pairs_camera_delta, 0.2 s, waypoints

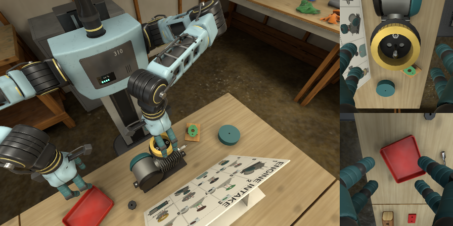R -273 199 511, 7 60 79, 54 64 -54, 54, tips 18 -35 131, 19 35 131, -19 34 131, -19 -35 131. L -31 77 545, 7 60 80, -55 -65 53, 100, tips 19 58 131, 19 -58 131, -19 -58 131, -19 58 131. Base. Camera 723, -7 -60 -79

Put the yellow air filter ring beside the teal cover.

R: grip=+1 thumb thumb_x=+0 thumb_y=+0 thumb_z=+0 index index_x=+0 index_y=+0 index_z=+0 middle middle_x=+0 middle_y=+0 middle_z=+0 ring ring_x=+0 ring_y=+0 ring_z=+0 | L: position x=+1 y=+7 z=+10 rotation rx=+0.1 ry=+0.3 rz=+0.4 grip=-10 thumb thumb_x=+0 thumb_y=-5 thumb_z=+0 index index_x=+0 index_y=+5 index_z=+0 middle middle_x=+0 middle_y=+5 middle_z=+0 ring ring_x=+0 ring_y=-5 ring_z=+0 | base forward=+0 left=+0 turn_left=+0.0
